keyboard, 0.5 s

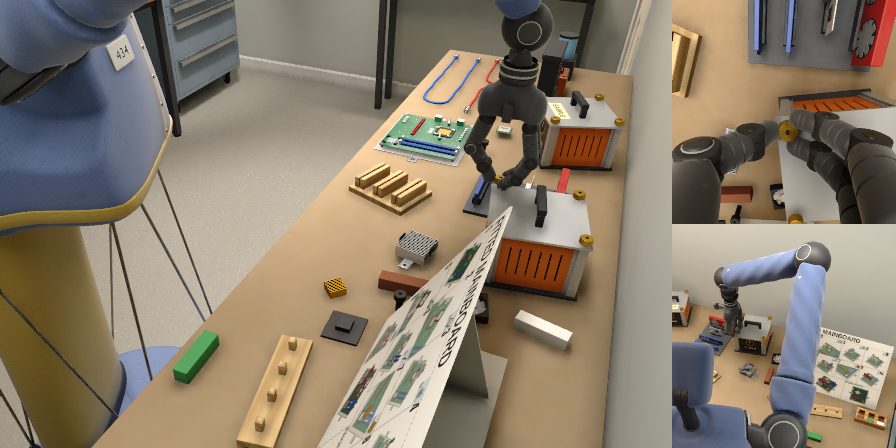R 299 522 908, 0 100 0, 92 0 -40, 7, tips 0 -16 175, 15 15 177, -15 14 177. Base. Camera 662, 0 57 82, 100 -1 0

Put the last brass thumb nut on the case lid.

> d2 f1 e51 x7
